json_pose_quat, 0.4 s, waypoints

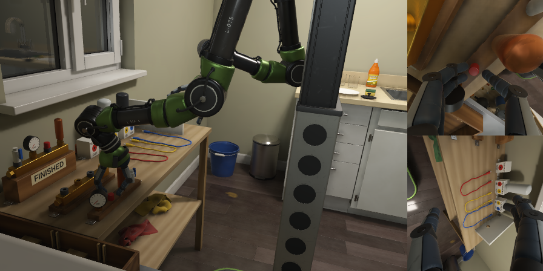R 351 -107 1048, 61 0 -80, 80 0 61, 126, tips 0 -75 146, 12 74 147, -12 74 147. L 449 254 850, 8 6 -99, -81 -58 -10, 25, tips 0 21 146, 12 -21 147, -12 -21 147. Base. Camera -87 1045 1377, 28 -90 -34, -95 -32 5
{"right": {"position": [0.351, -0.107, 1.048], "rotation": [0.225, 0.670, 0.670, 0.228], "gripper": 0.126, "thumb": [0.000, -0.075, 0.146], "index": [0.012, 0.074, 0.147], "middle": [-0.012, 0.074, 0.147]}, "left": {"position": [0.449, 0.254, 0.850], "rotation": [0.045, -0.888, 0.457, -0.024], "gripper": 0.025, "thumb": [0.000, 0.021, 0.146], "index": [0.012, -0.021, 0.147], "middle": [-0.012, -0.021, 0.147]}, "base": [0.000, 0.000, 0.000]}

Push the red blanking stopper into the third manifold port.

{"right": {"position": [0.352, -0.107, 1.048]}, "left": {"position": [0.449, 0.253, 0.837], "rotation": [0.044, -0.888, 0.457, -0.024], "gripper": 0.000, "thumb": [0.000, -0.010, 0.132], "index": [0.012, 0.005, 0.138], "middle": [-0.012, 0.004, 0.138]}}
